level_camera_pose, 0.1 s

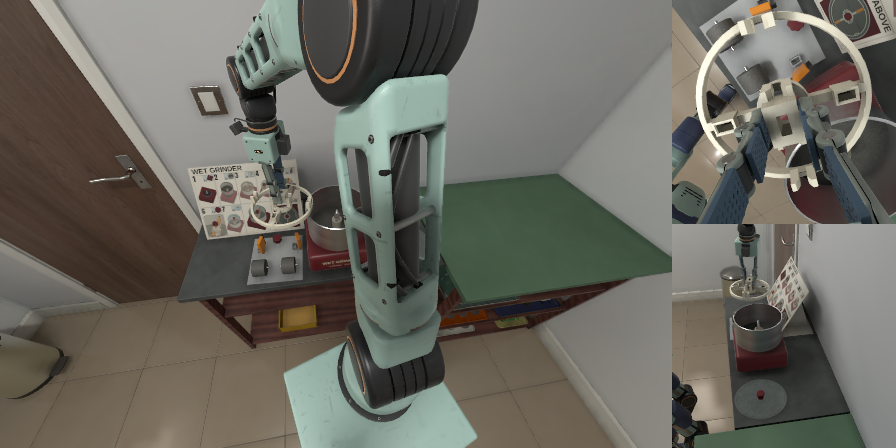R -159 407 483, 0 100 0, 16 0 99, 29. Base. Camera 713, 0 75 67, 100 0 0
R460602371500600500516500599029 B500500500

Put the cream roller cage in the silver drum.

R473601374501600500503500600000
